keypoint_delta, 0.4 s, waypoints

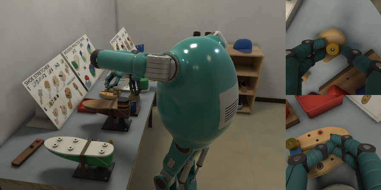R -227 782 1542, -53 60 -60, -75 0 66, 0, tips 0 -5 144, 12 3 146, -12 3 145. L -47 775 1461, 0 100 0, 50 0 -86, 25, tips 0 22 145, 12 -21 147, -12 -21 146. Base. Camera 834, 0 48 88, 100 0 0

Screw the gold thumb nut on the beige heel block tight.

R500502501502501499502502499t500501499i500499500m500500500 L502501500516500532482500470t500499500i500501500m500500500 B500500500
